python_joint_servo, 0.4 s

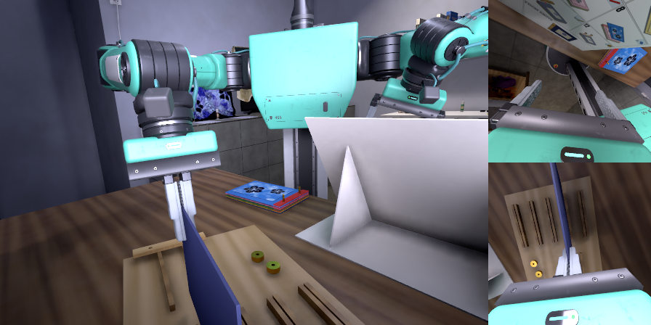R joints 90 26 -98 74 -90 68 10, 748 -113 154, 20 16 -97, 62 -78 0, 2. L joints 100 63 -103 132 118 -81 49, 344 218 205, -40 -23 -89, -20 -92 33, 110. Torso joints 594. Base. Camera 1034 53 312, -94 -27 -23, -26 96 -7
right.servo_j([1.576, 0.451, -1.706, 1.285, -1.574, 1.180, 0.175])
right.gripper.move(0.002)
left.servo_j([1.743, 1.101, -1.806, 2.299, 2.054, -1.409, 0.853])
left.gripper.move(0.110)
torso.move(0.594)
base.move(0.000, 0.000, 0.000)

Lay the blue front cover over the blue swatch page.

right.servo_j([1.639, 0.681, -1.745, 1.608, -1.591, 1.177, 0.269])
right.gripper.move(0.000)
left.servo_j([1.746, 1.101, -1.804, 2.298, 2.058, -1.411, 0.853])
torso.move(0.593)
